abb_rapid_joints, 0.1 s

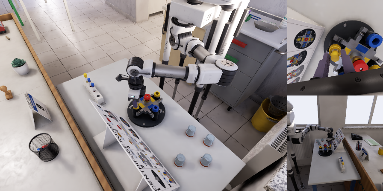R joints -68 96 84 120 82 93 5, 650 50 128, -1 0 -100, -85 -52 0, 28. Torso joints 612. Base. Camera 1035 432 774, -51 -44 -74, -68 74 2
MoveAbsJ [-67.5,95.6,83.9,120.4,81.8,92.6,5.3], vmax, fine, tool0;
g_MoveTo 27.5;
Set_torso [611.8];
Set_base [0.0,0.0,0.0];

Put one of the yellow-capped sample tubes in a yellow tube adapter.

MoveAbsJ [-67.5,95.5,84.0,120.5,81.9,92.5,5.3], vmax, fine, tool0;
g_MoveTo 32.3;
Set_base [0.0,0.2,0.0];
